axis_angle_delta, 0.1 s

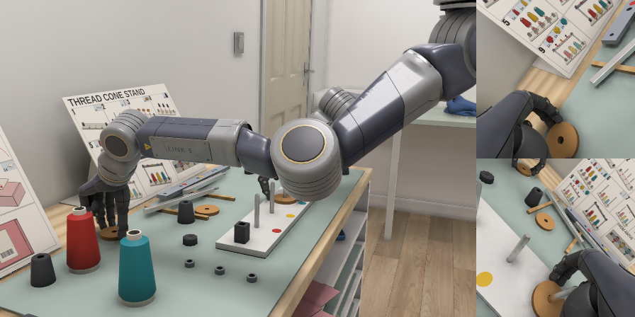R 431 27 34, 0 0 -100, 97 23 0, 52, tips 15 9 124, 24 76 125, 7 75 125, -10 43 56, -22 42 51. L 678 321 20, 1 0 -100, -90 44 -1, 49, tips 15 -11 124, 24 -73 125, 7 -76 125, -10 -40 65, -21 -39 59. Base. Camera 117 961 372, 40 -88 -25, -91 -42 0

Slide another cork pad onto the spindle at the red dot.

right position: 0.0 0.0 0.0; gripper: 6.1; thumb: 0.0 -0.2 0.0; index: 0.0 0.8 0.0; middle: 0.0 0.8 0.0; ring: 0.0 -0.2 0.3; little: 0.1 -0.2 0.2
left position: 0.0 0.0 -0.3; rotation: 0.15 -0.03 -0.99 0.1; gripper: 3.3; thumb: 0.0 -1.0 -0.1; index: 0.0 0.4 0.0; middle: 0.0 0.3 -0.1; ring: 0.0 0.0 -0.3; little: 0.1 0.0 -0.3
